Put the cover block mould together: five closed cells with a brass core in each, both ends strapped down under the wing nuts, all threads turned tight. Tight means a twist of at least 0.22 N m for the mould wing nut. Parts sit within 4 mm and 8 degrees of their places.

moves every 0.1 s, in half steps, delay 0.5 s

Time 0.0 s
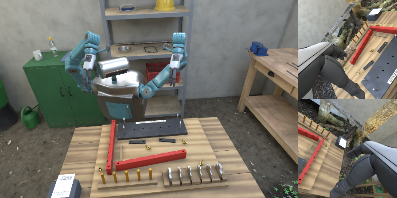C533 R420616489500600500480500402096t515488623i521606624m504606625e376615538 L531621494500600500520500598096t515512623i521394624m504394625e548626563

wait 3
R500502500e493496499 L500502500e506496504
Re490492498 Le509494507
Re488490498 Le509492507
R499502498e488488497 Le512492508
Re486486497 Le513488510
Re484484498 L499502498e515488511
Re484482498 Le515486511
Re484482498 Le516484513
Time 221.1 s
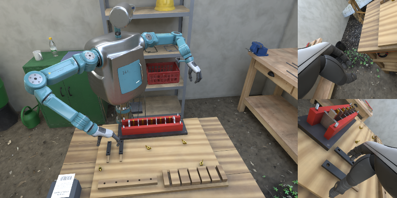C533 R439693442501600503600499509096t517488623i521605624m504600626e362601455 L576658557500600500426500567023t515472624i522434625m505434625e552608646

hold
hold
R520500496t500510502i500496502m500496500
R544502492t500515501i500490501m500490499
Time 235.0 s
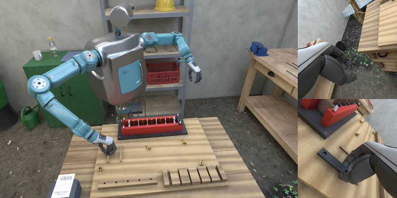C533 R439700435500600499600500508018t515528625i521561626m504561625e366605452 L576658557500600500426500567023t515472624i522434625m505434625e552609646

R501482502
R506474508
R511466521
R522458543
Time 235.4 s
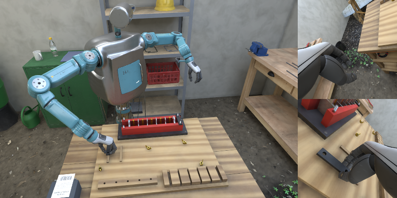C533 R439700435500600499600500509016t515529625i522560626m504561625e366605452 L576658557500600500426500567023t515472624i522434625m505434625e552609646

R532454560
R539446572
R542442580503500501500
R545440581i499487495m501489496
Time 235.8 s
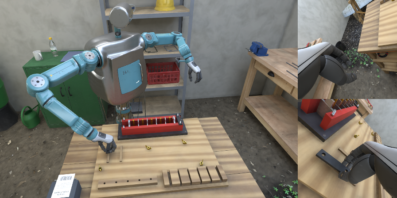C533 R439696436500600499600500508016t515529625i522560626m504561625e364603453 L576658556500600500426500567023t515472624i522434625m505434625e552609646

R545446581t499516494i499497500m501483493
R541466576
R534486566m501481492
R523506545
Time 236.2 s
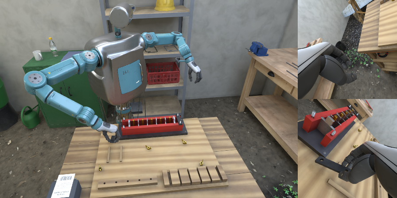C533 R445687447500600499600500509013t516532624i522556625m504562626e362601455 L576658557500600500426500567023t515472624i522434625m505434625e552609646

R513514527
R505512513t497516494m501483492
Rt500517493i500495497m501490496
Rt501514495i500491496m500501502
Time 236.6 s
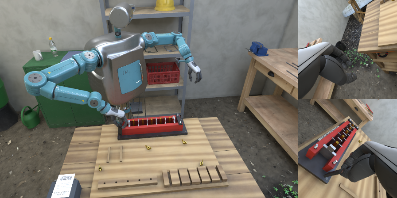C533 R454676464500600499600501509004t519537623i520547622m503564627e364602453 L576658557500600500426500567023t515472624i522434625m505434625e552609646

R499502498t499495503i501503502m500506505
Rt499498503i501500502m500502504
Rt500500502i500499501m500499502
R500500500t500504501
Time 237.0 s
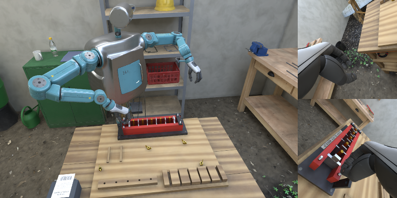C533 R458678471500600500600500509000t516541622i520550623m504549621e368605450 L576658556500600500426500567023t515472624i522434625m505434625e552609646

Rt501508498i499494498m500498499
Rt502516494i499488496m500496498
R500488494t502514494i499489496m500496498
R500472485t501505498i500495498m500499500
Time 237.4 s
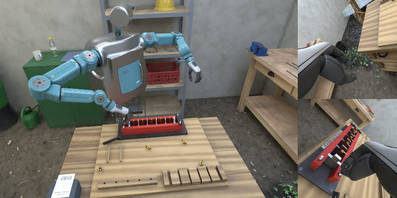C533 R458678471500600500600500509000t515539624i521553625m504553625e368605450 L576658556500600500426500567023t515472624i522434625m505434625e552609646

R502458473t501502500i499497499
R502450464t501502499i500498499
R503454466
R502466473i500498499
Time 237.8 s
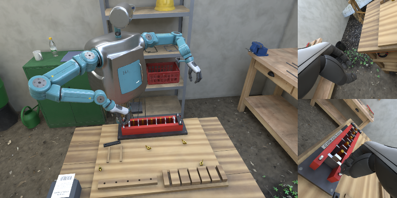C533 R458678471500600500600500509000t515543624i521551626m504550625e368605450 L576658557500600500426500567023t515472624i522434625m505434625e552609646

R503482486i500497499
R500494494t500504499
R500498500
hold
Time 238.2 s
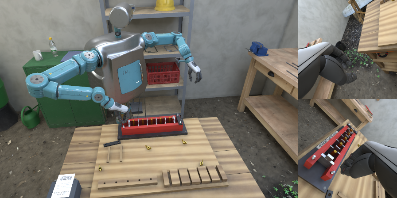C533 R458669464500600500600500509000t515541624i521551626m504550625e365601452 L576658557500600500426500567023t515472624i522434625m505434625e552609646

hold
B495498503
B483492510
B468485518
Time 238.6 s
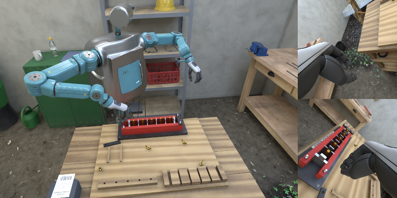C533 R458665462500600500600500509000t515541624i522551626m504550625e365601453 L576658557500600500426500567023t515472624i522434625m505434625e552609646

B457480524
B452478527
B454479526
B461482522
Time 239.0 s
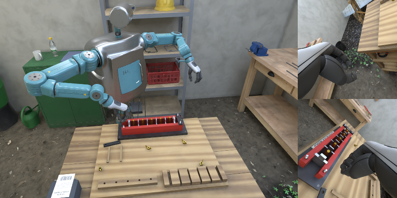C533 R458665462499600500600501509000t515542624i522551626m504550625e363601452 L575659558500600500425500566023t515472624i522434625m505434625e547609649

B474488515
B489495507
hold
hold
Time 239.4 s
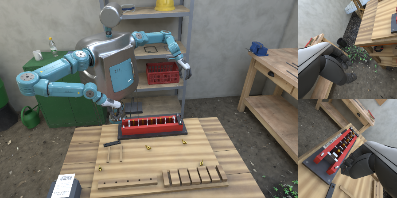C533 R445665470500600500599500517000t515542624i522551626m504550625e351601453 L554658574500600500421500561023t515472624i522434625m505434625e520608663

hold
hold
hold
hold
